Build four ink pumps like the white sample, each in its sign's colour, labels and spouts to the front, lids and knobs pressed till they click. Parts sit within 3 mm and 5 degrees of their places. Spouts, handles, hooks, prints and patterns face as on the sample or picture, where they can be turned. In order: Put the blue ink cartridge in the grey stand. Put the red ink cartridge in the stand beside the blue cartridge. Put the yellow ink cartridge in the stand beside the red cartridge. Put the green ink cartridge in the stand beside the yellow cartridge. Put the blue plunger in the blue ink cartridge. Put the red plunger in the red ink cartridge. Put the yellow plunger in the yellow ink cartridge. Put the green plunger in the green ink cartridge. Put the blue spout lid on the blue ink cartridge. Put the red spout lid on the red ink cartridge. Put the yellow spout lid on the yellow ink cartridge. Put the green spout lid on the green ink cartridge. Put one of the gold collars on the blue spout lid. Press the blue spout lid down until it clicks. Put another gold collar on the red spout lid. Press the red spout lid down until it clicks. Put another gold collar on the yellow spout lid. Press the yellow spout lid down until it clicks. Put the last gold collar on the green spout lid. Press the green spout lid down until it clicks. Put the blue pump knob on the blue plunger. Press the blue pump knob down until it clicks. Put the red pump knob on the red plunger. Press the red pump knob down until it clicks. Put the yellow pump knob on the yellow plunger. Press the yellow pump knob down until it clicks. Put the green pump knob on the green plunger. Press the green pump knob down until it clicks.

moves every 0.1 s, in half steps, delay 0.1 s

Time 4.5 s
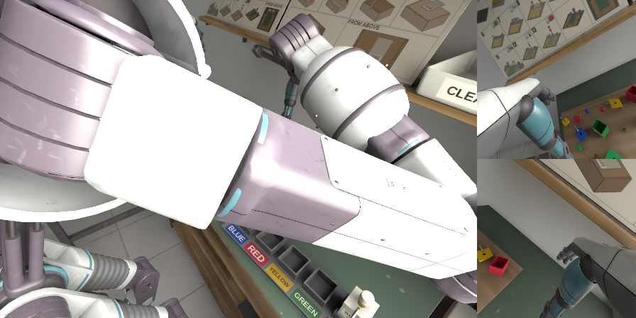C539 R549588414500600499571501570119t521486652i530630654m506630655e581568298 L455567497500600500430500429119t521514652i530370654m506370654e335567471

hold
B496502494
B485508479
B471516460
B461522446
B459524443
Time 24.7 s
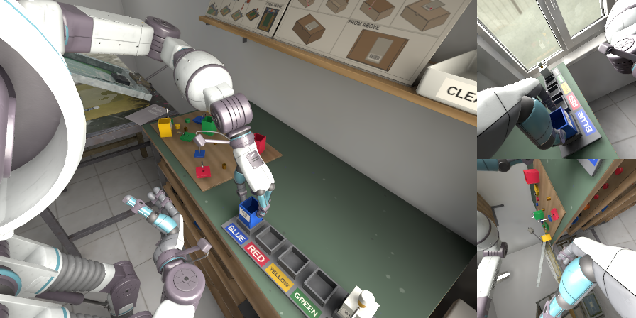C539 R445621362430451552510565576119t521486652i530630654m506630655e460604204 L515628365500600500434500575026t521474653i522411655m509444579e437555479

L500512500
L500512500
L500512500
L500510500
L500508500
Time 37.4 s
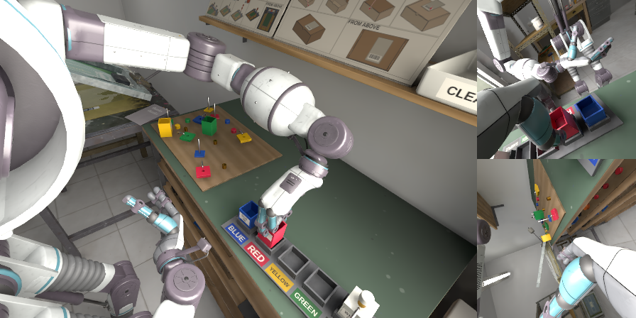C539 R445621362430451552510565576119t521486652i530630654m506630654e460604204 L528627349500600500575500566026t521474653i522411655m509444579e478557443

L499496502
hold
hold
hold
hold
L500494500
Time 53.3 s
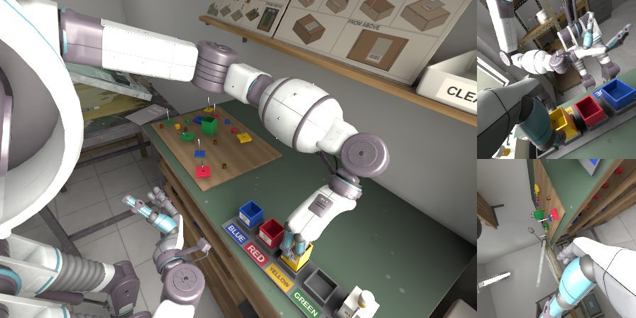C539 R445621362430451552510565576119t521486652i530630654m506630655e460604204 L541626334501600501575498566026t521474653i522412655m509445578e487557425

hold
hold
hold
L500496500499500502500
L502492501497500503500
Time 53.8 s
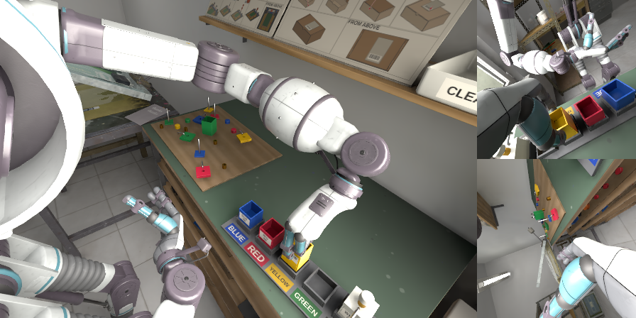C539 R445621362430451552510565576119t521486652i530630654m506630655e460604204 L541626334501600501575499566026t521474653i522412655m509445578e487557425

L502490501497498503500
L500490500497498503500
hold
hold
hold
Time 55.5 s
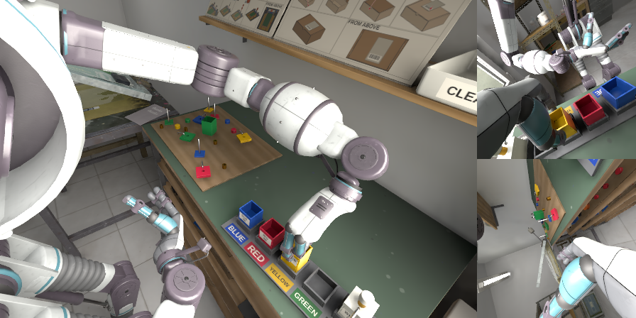C539 R445621362430451552510565576119t521486652i530630654m506630654e460604204 L541629334499600500575501566026t521474653i522412655m509445578e487560424

L500512500
L500512500
L500510500e500498500
L500506500
hold
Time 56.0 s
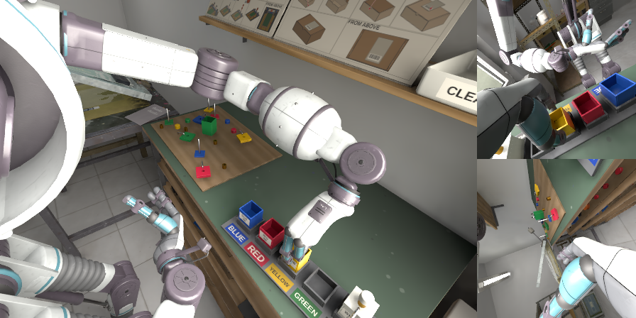C539 R445621362430451552510565576119t521486652i530630654m506630655e460604204 L541632334499600500575501566026t521474653i522412655m509445578e487561424

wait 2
Lt501492499i501508499
Lt500501500i500501500
Li500499500
hold
Lt500500499i500499500
Lt500501500i500499500
Lt500505500i499495500m500500501
Lt500508500i499491499m500501507
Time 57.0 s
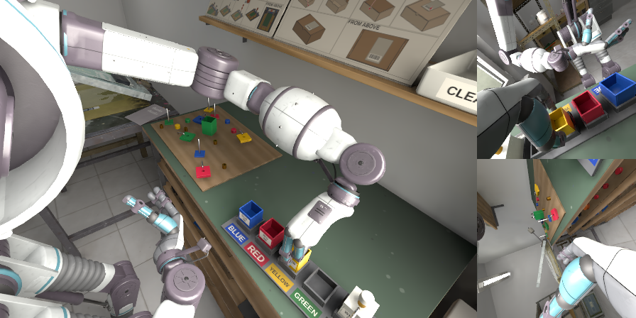C539 R445621362430451552510565576119t521486652i530630654m506630655e460604204 L541632334499600500575501566030t521477653i522409655m509445578e487561424

Lt500505500i499494499
Lt500501501i500497500m500500507
Lm500500507
Lt500499500m500500507
L500494500t500499500i500501500
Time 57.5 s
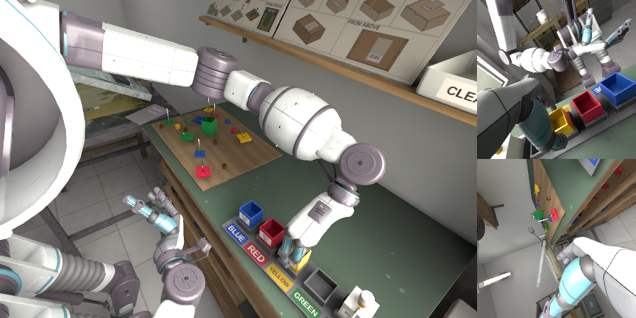C539 R445621362430451552510565576119t521486652i530630654m506630654e460604204 L541632334499600500575501566038t521482654i521402655m509446590e487561424

L500482500
L498468504m500500501
L496458509500498500500
L488458528500492500500
L477462555500484500500e469480574
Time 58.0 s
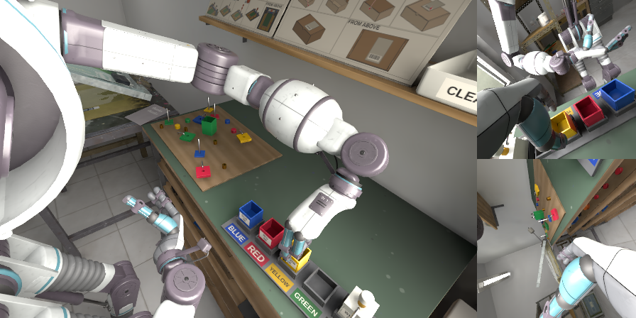C539 R445621362430451552510565576119t521486652i530630654m506630655e460604204 L540625336499600500574501567037t521481653i521403655m509446593e486558428

L464472585500476500500e446484603
L453478611500468500500e423488626
L445484624499460502500e402494634
L443488630499456502500e387494633
L444490628499454502500e376492623
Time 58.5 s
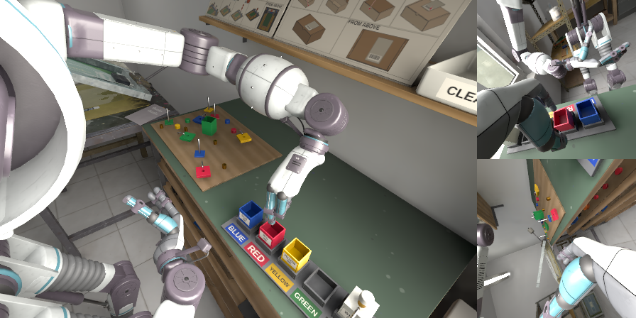C539 R445621362430451552511565576119t521486652i530630654m506630655e460604204 L529619362500600500552500586037t521481653i521403655m509446593e466555458

L444492628499452502500e369492614
L444494628499448502500e360490606
L444494628499448502500e354486594
L445494629500446500500e349482584
L445494629500446500500e346478572
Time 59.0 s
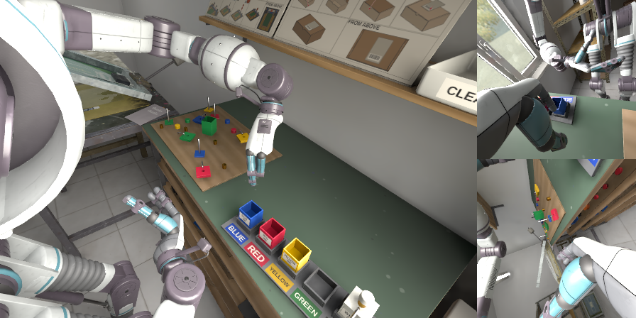C539 R445621362430451552511565576119t521486652i530630654m506630654e460604204 L516617391500600500515500599037t521481653i521403655m509446593e439552479

L444496628500444500500e344478560
L444492628500444500500e345472547
L442494627500444500500e344474536
L444492628500444500500e351470524
L444494628500444500500e357470514
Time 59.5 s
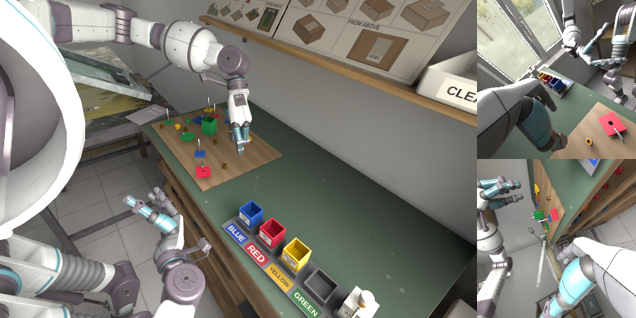C539 R445621362430451552511565576119t521486652i530630654m506630654e460604204 L501616427500600500462500592037t521481653i521403655m509446593e392545494

L445494629500446500500e365468506
L444494628500448500500e373468498
L445494629502450501500e384468492
L444498628502452501500e393472487
L444502626500454500500e403474483
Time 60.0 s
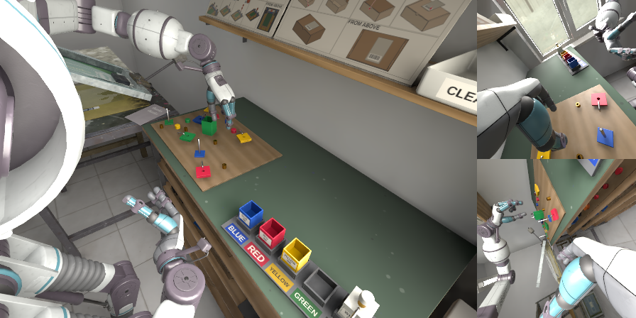C539 R445621362430451552511565576119t521486652i530630654m506630654e460604204 L488614456500600500428500569037t521481653i521403655m509446593e366538495

L446510623500460500500e418478483
L451518612502466501500
L459532591502472501500
L472538566503478499500
L483538541502486501500
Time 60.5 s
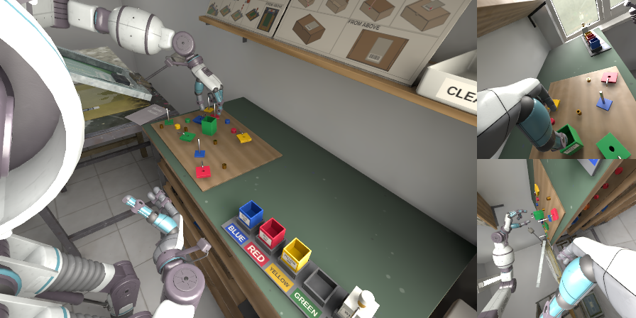C539 R445621362430451552511565576119t521486652i530630654m506630654e460604204 L476618483500600499410501544037t521481653i521403655m509446593e347534491

L492532518502492501500
L498520506500496500500
hold
hold
hold
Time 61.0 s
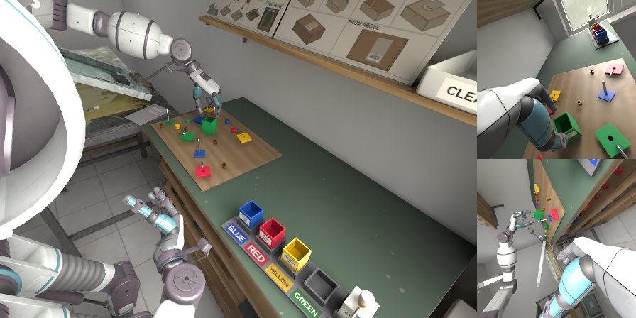C539 R445621362430451552510565576119t521486652i530630654m506630654e460604204 L474624487500600499408500538037t521481653i521403655m509446593e345535490

L501506498
L501514498
L501526498503500499500
L501532498
L501532498
L500528500
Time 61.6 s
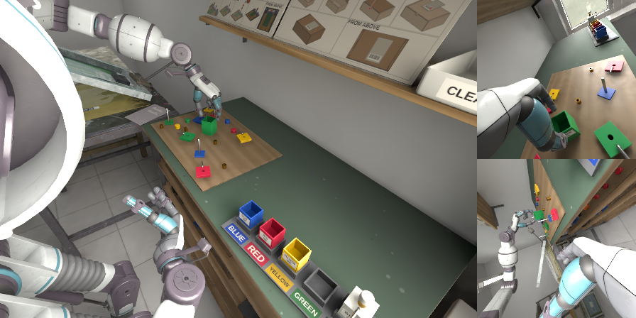C539 R445621362430451552510565576119t521486652i530630654m506630654e460604204 L474628486501600501408500538037t521481653i521403655m509446593e346536490

L500518500
L500512500
hold
hold
hold
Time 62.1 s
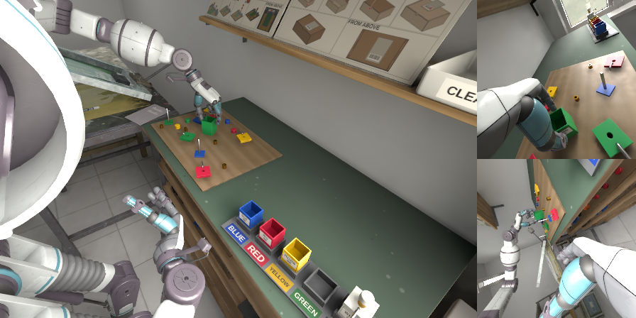C539 R445621362430451552510565576119t521486652i530630654m506630654e460604204 L475633486501600501408500538037t521481653i521403655m509446593e347538490

Lt500498500i500502500
Lt500495500i500505500
hold
Lt500495500i501506500
Lt500496500i501506500
Lt500496500i501506500
Lt500500499i500502500
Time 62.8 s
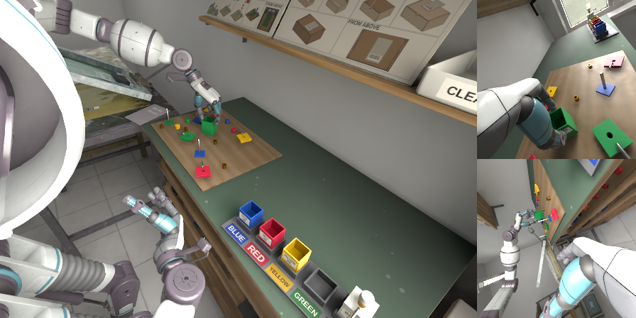C539 R445621362430451552510565576119t521486652i530630654m506630654e460604204 L474633486501600501408500538028t521476654i522409655m509446593e347538490

Lt501494499i501506499m500500499
Lt501488498i501512498m500501496
Lt502484497i502515497
Lm500500496
L500488500t501483497i502516497m500500496
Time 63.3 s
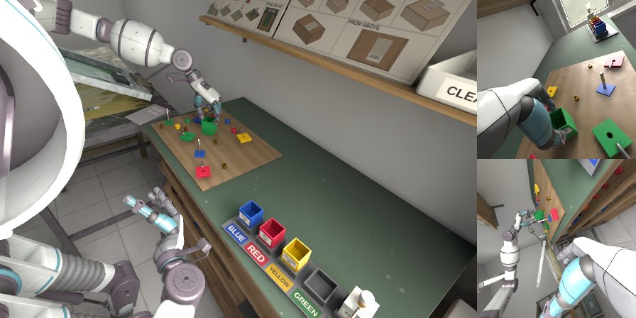C539 R445621362430451552510565576119t521486652i530630654m506630655e460604204 L474633486501600501408500538025t521474653i522412655m509447589e347538490

L502474496m500500496
L507454483500496500500m500500496
L517442464500492500500m500500496e497480501
L533440433500488500500e511484505
L548450403500486500500m500500496e527494509
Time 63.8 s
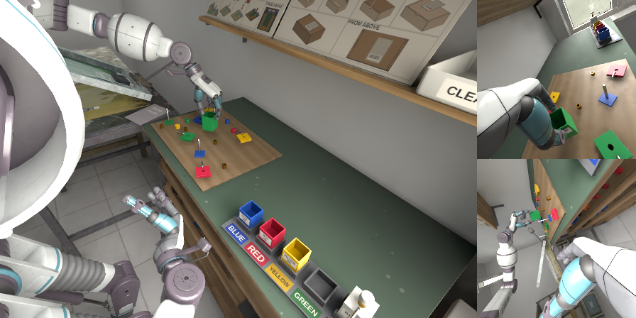C539 R445621362430451552510565576119t521486652i530630654m506630655e460604204 L477624482501600501406500535025t521474653i522412655m509446583e346535490

L556466383499484502500
L561470376500482500500
L563480372500478500500t502484497m500498499
L561484372500478500500
L561488372498476499500e600540510
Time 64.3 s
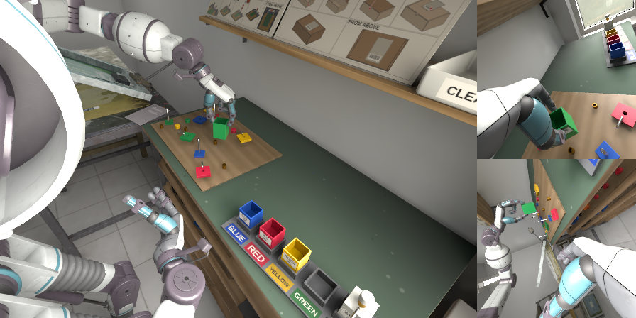C539 R445621362430451552510565576119t521486652i530630654m506630654e460604204 L492616449499600501402499518026t521474653i522412655m509445579e362540494

L561488372498476499500e612542506
L561490372500474500500e626548501
L561488372501474498500e639556489
L563488372501474498500e648560478
L561490372500474500500e658560465
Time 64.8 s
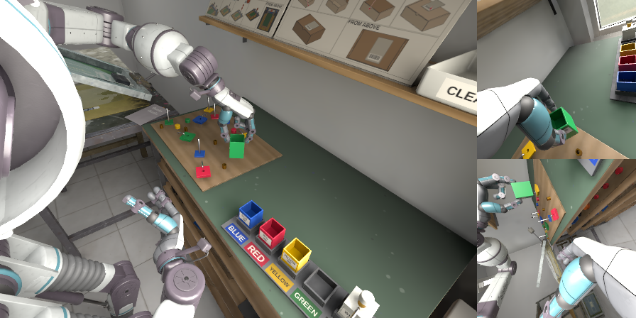C539 R445621362430451552510565576119t521486652i530630654m506630655e460604204 L506613421500600501400500498026t521474653i522412655m509444579e387549494

L561490372500472500500e666556451
L561490372500472500500e670552437
L561490372502472501500e670548422
L560490373502474501500e667544408
L561488372503474499500e659538396
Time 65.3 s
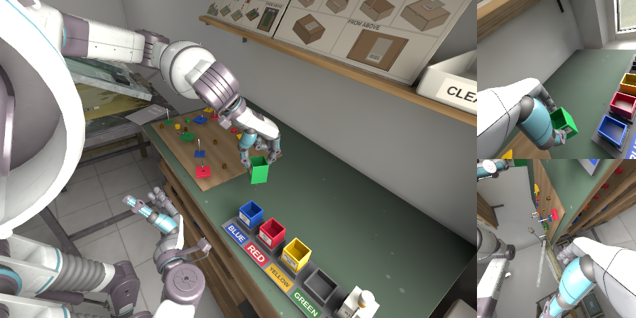C539 R445621362430451552510564576119t521486652i530630654m506630655e460604204 L523610386500600500404500472026t521474653i522412655m509444579e436565476

L561490372502474501500e649534385
L561486372500474500500e638526374
L560490373500476500500e625520368
L560494373503478499500e619502368
L561494372503478499500e622450376
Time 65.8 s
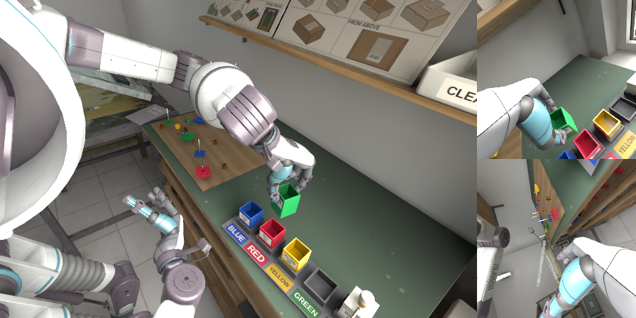C539 R445621362430451552510565576119t521486652i530630654m506630654e460604204 L537608357499600500412499453026t521474653i522412655m509444579e463571452

L560500373501478498500e611436376
L560512378501480498500e587464372
L551532389500482500500e557508374
L544546406500486500500e536524389
L532554435499490497500e516528422
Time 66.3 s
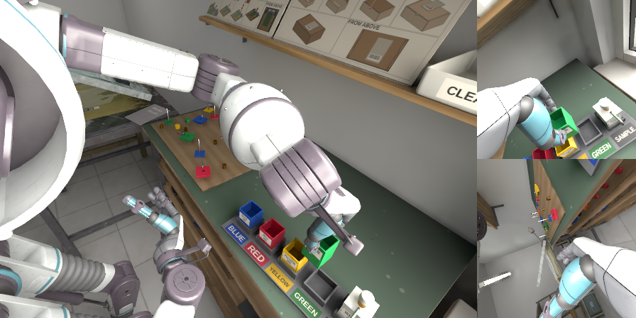C539 R445621362430451552510564576119t521486652i530630654m506630654e460604204 L552613325499600501422499437026t521474653i522412655m509444579e489565414

L517556464499492497500e498542449
L505548487e489544476
L501534498498498499500
L502514501
hold
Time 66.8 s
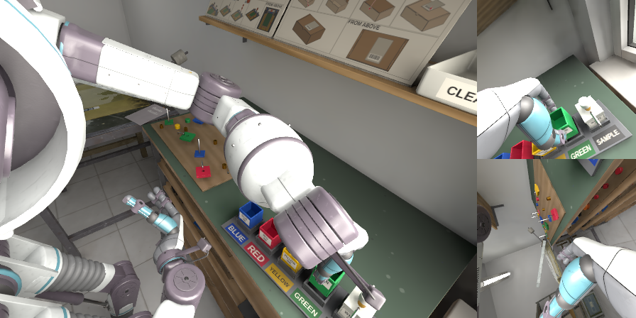C539 R445621362430451552510565576119t521486652i530630654m506630654e460604204 L555623320499600500425500434026t521474653i522412655m509444579e488572407

hold
hold
L499500502
hold
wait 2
L499500502
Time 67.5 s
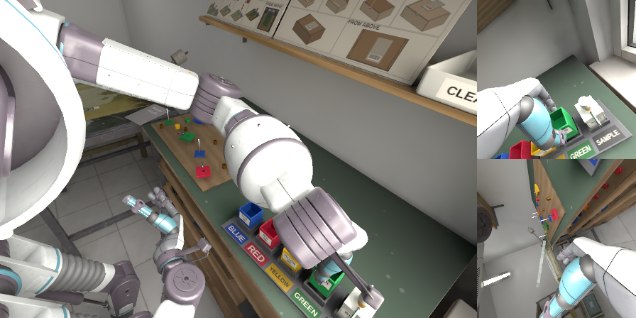C539 R445621362430451552510565576119t521486652i530630654m506630655e460604204 L555623320499600500424500434026t521474653i522412655m509444579e488573407

hold
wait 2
L500500500
L500504500501498498500
L498510499
L496512498501498498500
